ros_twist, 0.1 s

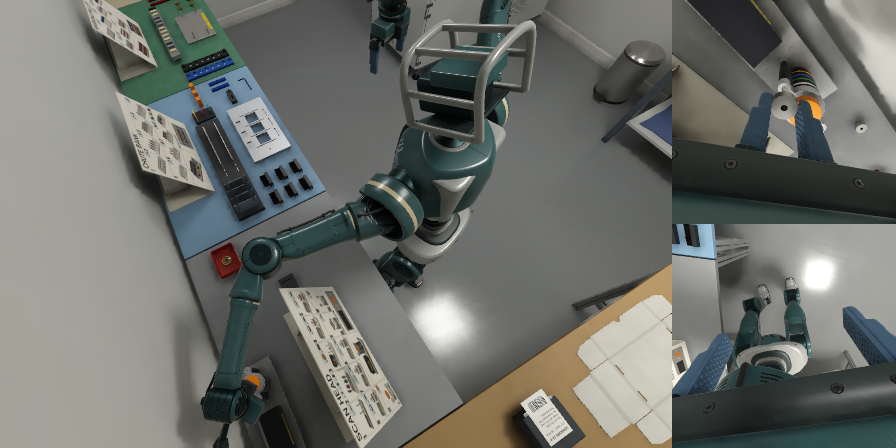R 324 -139 1352, 0 0 -100, 0 -100 0, 110. L 31 769 1058, 0 0 -100, 97 25 0, 24. Base. Camera -145 578 2004, 32 -31 -90, -75 -66 -5

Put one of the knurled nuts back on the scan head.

right_twist: {linear: {x: 0.000, y: 0.000, z: 0.000}, angular: {x: 0.00, y: 0.00, z: 0.00}}
right_gripper: {position: 0.110}
left_twist: {linear: {x: 0.004, y: -0.006, z: -0.059}, angular: {x: 0.00, y: 0.00, z: 0.00}}
left_gripper: {position: 0.018}
cmd_vel: {linear: {x: 0.000, y: 0.000}, angular: {z: 0.00}}
